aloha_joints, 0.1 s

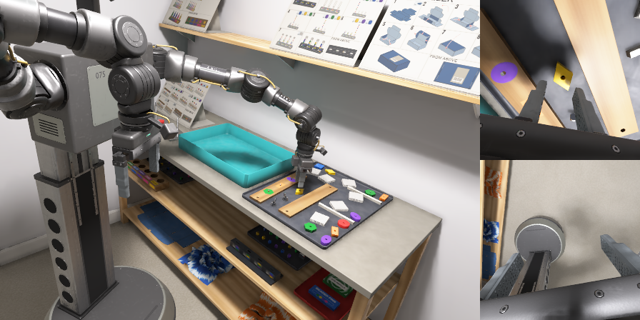R joints 135 38 -119 128 -69 27 169, 417 -260 351, 1 0 -100, 13 -99 0, 110. L joints 84 30 -120 39 -64 21 -45, 633 459 57, 0 0 -100, 49 -87 0, 38. Torso joints 789. Base. Camera 850 -773 733, -33 83 -44, 91 41 9
[1.459, 0.516, -2.088, 0.674, -1.113, 0.368, -0.788, 0.35, 2.353, 0.660, -2.074, 2.237, -1.207, 0.474, 2.950, 1.00, 0.789, 0.000, 0.000, 0.000]

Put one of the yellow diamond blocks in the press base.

[1.421, 0.497, -2.097, 0.630, -1.081, 0.382, -0.801, 0.35, 2.356, 0.661, -2.071, 2.244, -1.206, 0.475, 2.957, 1.00, 0.789, 0.000, 0.000, 0.000]
